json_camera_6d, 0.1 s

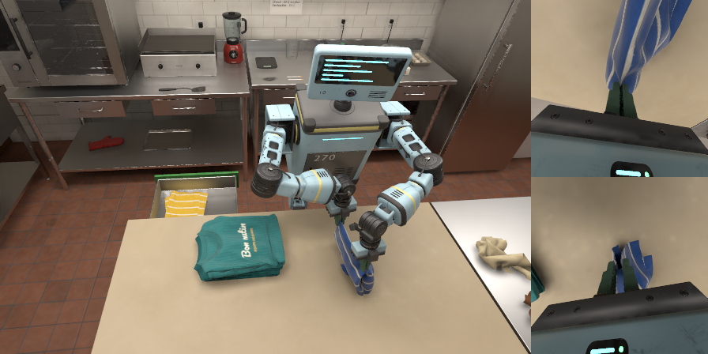R 311 189 1358, 8 74 66, 97 -22 13, 13. L 363 332 1188, 3 84 55, 97 -16 19, 3. Base. Camera 2004, 3 -75 -67
{"right": {"position": [0.311, 0.189, 1.358], "rotation": [-0.246, -0.630, 0.737, 0.966, -0.221, 0.134], "gripper": 0.013}, "left": {"position": [0.363, 0.332, 1.188], "rotation": [-0.241, -0.525, 0.816, 0.970, -0.156, 0.187], "gripper": 0.003}, "base": [0.000, 0.000, 0.000]}

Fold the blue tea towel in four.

{"right": {"position": [0.294, 0.202, 1.366], "rotation": [-0.271, -0.622, 0.735, 0.956, -0.263, 0.130], "gripper": 0.006}, "left": {"position": [0.353, 0.342, 1.197], "rotation": [-0.265, -0.524, 0.809, 0.963, -0.178, 0.200], "gripper": 0.000}, "base": [0.000, 0.000, 0.000]}
